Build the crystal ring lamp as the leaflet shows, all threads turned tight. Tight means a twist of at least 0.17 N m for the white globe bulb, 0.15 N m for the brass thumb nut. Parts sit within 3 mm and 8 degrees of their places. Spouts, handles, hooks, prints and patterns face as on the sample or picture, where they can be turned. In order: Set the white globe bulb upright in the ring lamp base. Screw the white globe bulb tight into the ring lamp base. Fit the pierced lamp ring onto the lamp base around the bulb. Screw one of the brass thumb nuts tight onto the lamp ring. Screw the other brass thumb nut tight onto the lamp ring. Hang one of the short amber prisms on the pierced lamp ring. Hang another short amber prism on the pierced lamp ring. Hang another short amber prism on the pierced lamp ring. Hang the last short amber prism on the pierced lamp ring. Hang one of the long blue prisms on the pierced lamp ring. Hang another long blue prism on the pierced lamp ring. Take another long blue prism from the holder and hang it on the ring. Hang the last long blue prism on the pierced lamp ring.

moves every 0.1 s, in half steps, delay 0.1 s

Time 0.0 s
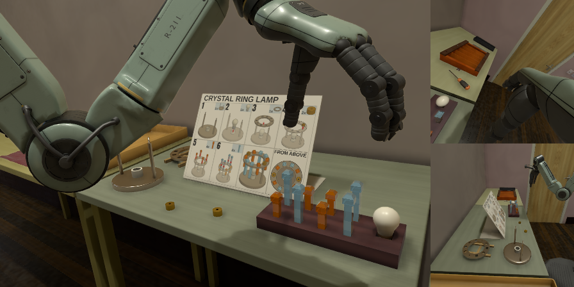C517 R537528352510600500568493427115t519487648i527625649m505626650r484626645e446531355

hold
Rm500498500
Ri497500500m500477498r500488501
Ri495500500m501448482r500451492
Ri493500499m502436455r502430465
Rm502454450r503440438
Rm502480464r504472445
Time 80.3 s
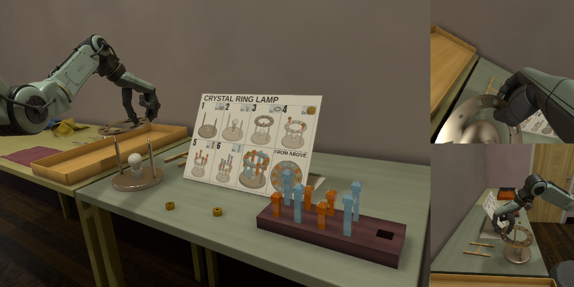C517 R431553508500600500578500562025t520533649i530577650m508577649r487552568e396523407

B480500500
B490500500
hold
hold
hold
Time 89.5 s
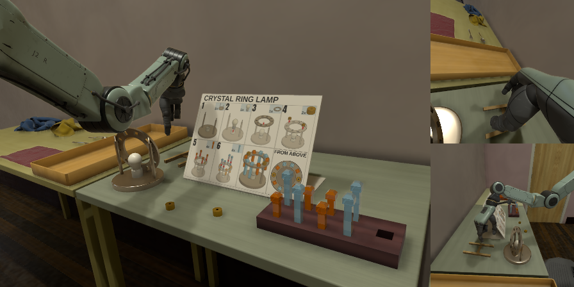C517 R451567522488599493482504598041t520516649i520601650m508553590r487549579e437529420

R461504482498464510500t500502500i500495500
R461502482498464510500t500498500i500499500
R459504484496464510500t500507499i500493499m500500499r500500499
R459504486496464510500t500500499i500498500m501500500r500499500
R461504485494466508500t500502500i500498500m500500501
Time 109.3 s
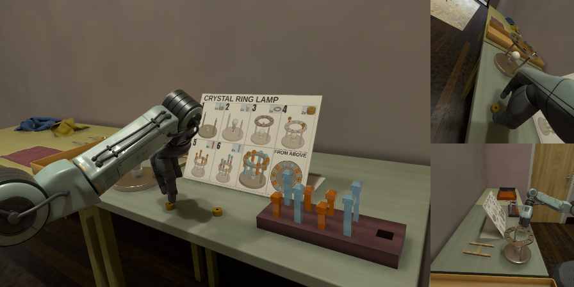C517 R461589436500600500454500589022t519527648i520584649m508552589r487548579e416551357

hold
hold
hold
R500508503
R503518503
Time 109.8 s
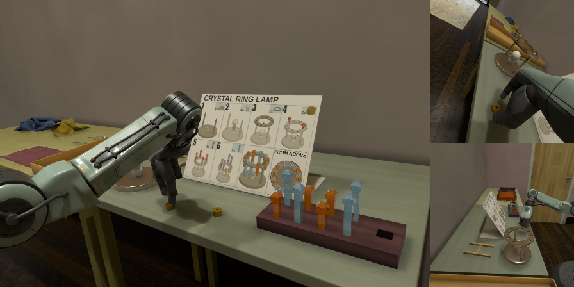C517 R460590436500600500454500589022t519527648i520584649m508552589r487548579e415552356

R503522503
R501520501t500501500
R499516499t500505500i500497500
R499512499500500500500t500508500i501493500
R500508500t500509500i501491500
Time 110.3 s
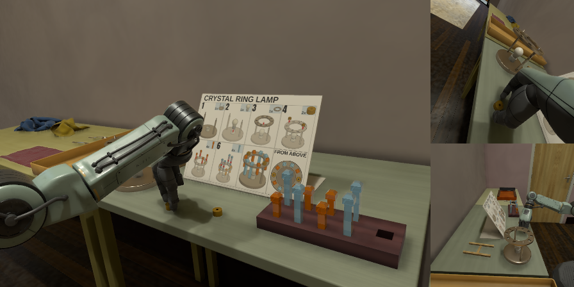C517 R461595436500600500454500589018t520530648i520583650m508552589r487548579e415552356

Rt500502500i500498500m500501499
Rt500498500m500501500
Rt500498500i500499500
Rt500499500
Ri500497500
Rt500502500i500499500
Rt500507499i500496499m500500498r500500499
Rt501511498i501492498m500499496r500500496
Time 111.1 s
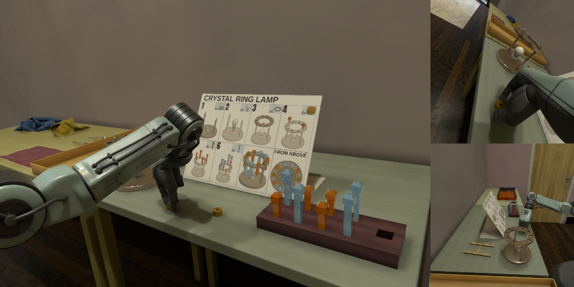C517 R461596436500600500454500589012t519533648i521576650m508553589r487548579e415552356

Rt501511497i502491497
Ri502490498m500500496r500500496
Rm500500496r500500497
Rm500500496r500500497
Rt501509498i501490497m500500496r500501497
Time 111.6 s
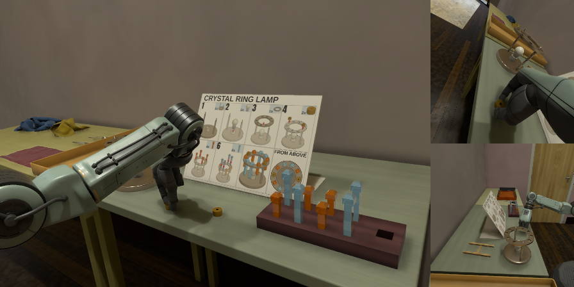C517 R461596436500600500454500589008t520537648i522575650m508552584r487548575e415552356

Rm500500496r500501497
hold
Ri501491497m500500497r500501497
hold
R500496500m500501498r500501498
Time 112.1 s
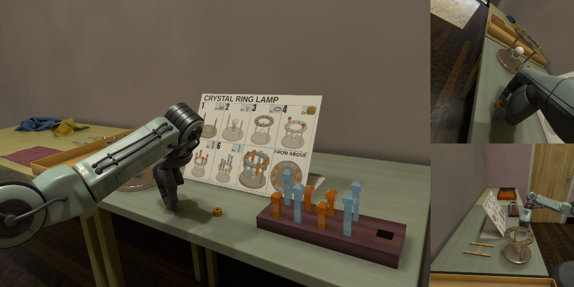C517 R461596436500600500454500589008t520536648i521574650m509552579r487549570e415552356

R500480500
R500460500m500501499r500502499
R500442503
R497432508
R490430524499504501500
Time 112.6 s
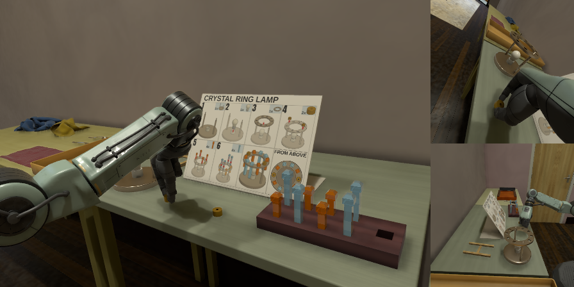C517 R461588436500600500454500589009t520537648i521575649m509554576r487552568e416551357

R484434541499510501500
R476436562500514500500
R469440577500518500500
R466442583500520500500
R464442584501520501500
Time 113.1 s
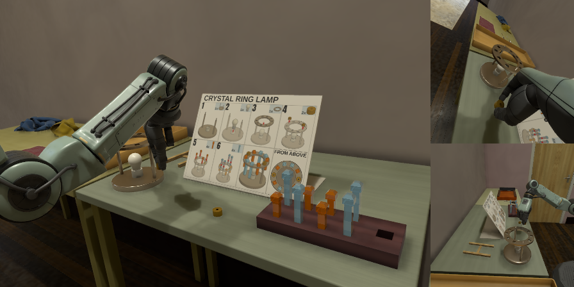C517 R455570450500600499463501593009t520537648i521575649m509554576r487552567e417546366

R464442584503518500500
R466444583501518499500
R467450581500518500500
R469462574501518499500
R478494549501512499500
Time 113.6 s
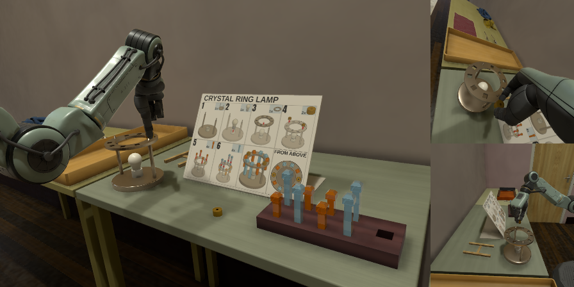C517 R446554473499600499481501598009t520537648i521575649m509554576r487552567e415537382

R490522521
R500522503
R501508499503500500500
hold
hold
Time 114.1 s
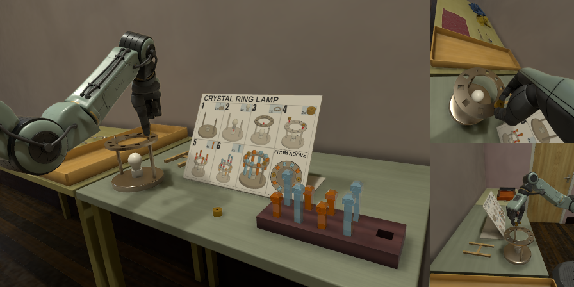C517 R443556480500600500486500599009t520537648i521575649m509554576r487552567e412536385

hold
hold
R501500499
R501502499
R501506501
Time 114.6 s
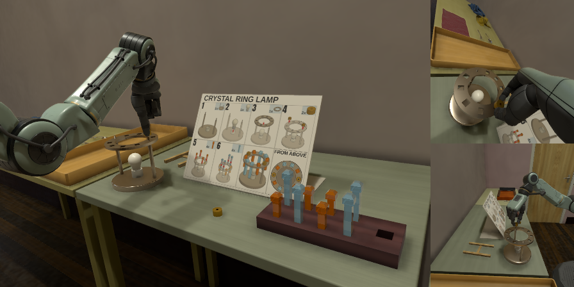C517 R443556480500600500486500599009t520537648i521575649m509554576r487552567e412536384

R501510501
R500510500
R499510499
R499510499
R500512500
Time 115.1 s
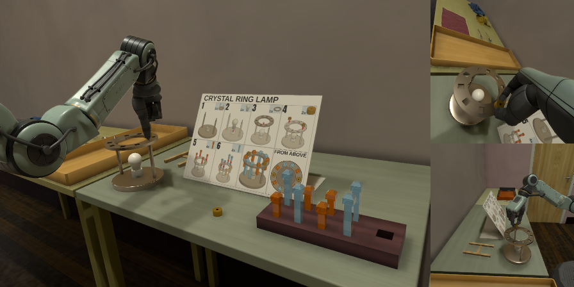C517 R443558480500600500487500599009t520537648i521575649m509554576r487552567e412537384

R500510500
hold
R500504500
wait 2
Rt501509498i501492498m500500501r500500501
Rt500499500i500501500m500500502r500499502
Rt500495500i501505500m500500503r500499503
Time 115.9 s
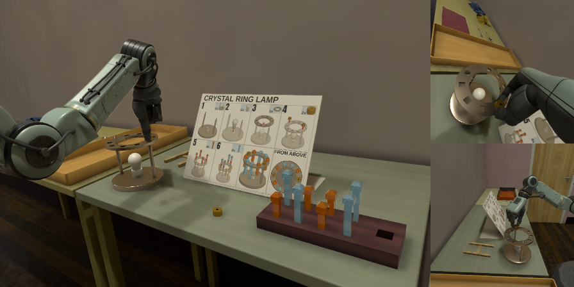C517 R443560480500600500486500599009t520536648i521575649m509554576r487552567e412538383

Rt495496500i504504500m500500503
Rt489500500i510500500m500500503r500500502
Rt485506500i514495500m500500503r500500502
Rt487508500i513492500
Rt494509500i506492500m500500502r500500502
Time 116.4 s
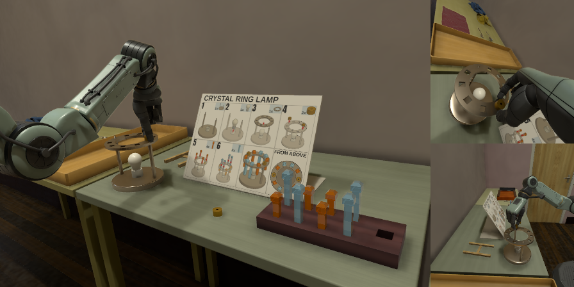C517 R443560480500600500486500599012t509534648i531577649m509554581r487551571e412538383

Rt502509500i499491499
Rt507510499i494489497
Rt510507500m500500501
Ri495494498r500499501
Rt509505499
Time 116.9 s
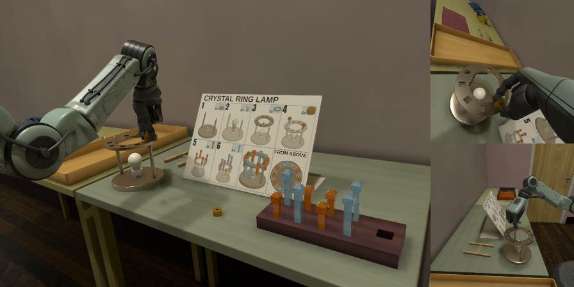C517 R443560480500600500486500599000t504543648i535567649m509554583r487551573e412538383

Rt510506498i495495497
Rt510506498i494494497m500500501
Rt511506498i493494497
Rt511507497i493493497
Rt511509497i494492497
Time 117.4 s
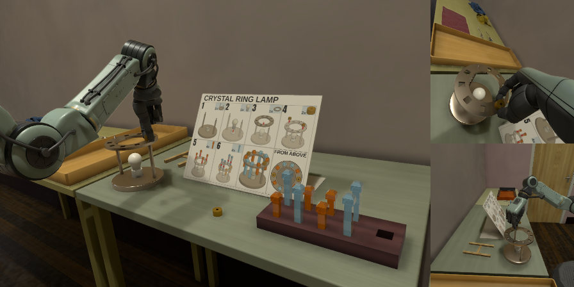C517 R443560480500600500486500599005t511539649i529572650m509554584r487550574e412538383

Rt510510497i496492497
Rt504500500i497501500r500500501
Rt502498500i499503500
Rt501496500i500505500
Rt498497499i502503499
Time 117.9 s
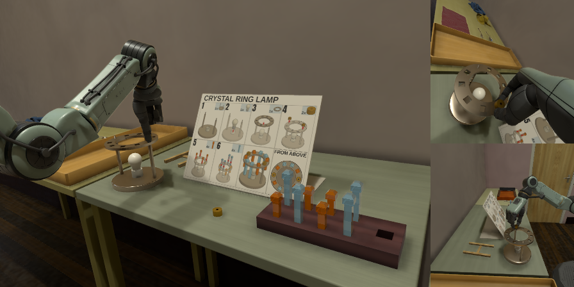C517 R443560480500600500486500599010t519535649i521575650m509554584r487550574e412538383

Rt492499499i508501499
Rt486504500i513496500
Rt485508500i514493500
Rt491509500i509492500
Rt499509499i501491499
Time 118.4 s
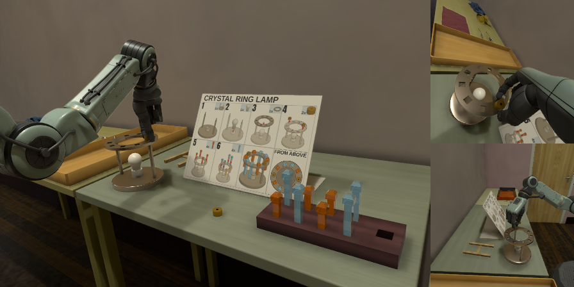C517 R443560480500600500486500599009t506536649i534575649m509554584r487550575e412538383

Rt506510499i495490498
Rt509510499i494490497
Rt509506500i496494498
Rt509505500i496494498
Rt509505499i495495498
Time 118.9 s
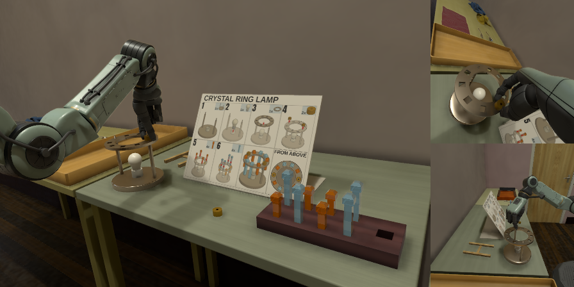C517 R443560480500600500486500599000t505543648i535567649m509554584r487550575e412538383

R500500500t510505498i494495497
Rt511506498i494495497
Rt512507498i494494497
Rt511508497i494493497
Rt510509497i495492497
